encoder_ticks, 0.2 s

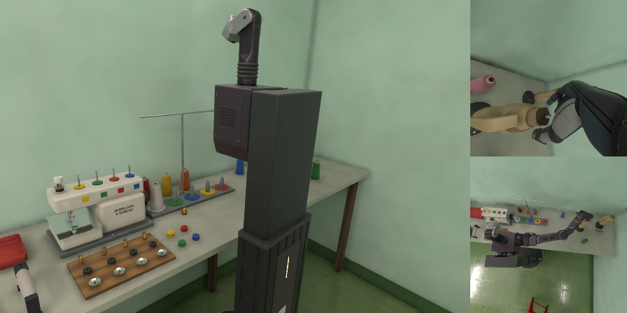R joints 34 81 -18 49 45 -64 10, 335 -760 310, -29 -25 -93, 64 -77 1, 33, tips 13 8 104, 13 70 105, 5 37 62, -8 34 55, -18 33 50. Torso joints 761. Base. Camera -544 721 625, 62 -72 -30, -75 -67 5
2434,2966,1840,2605,2564,1322,2159,33,13,8,104,13,70,105,5,37,62,-8,34,55,-18,33,50,761,0,0,2048

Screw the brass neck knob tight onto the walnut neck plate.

2369,3001,1842,2711,2589,1287,2249,31,13,10,104,13,70,105,5,37,62,-8,33,56,-18,33,50,761,0,0,2048
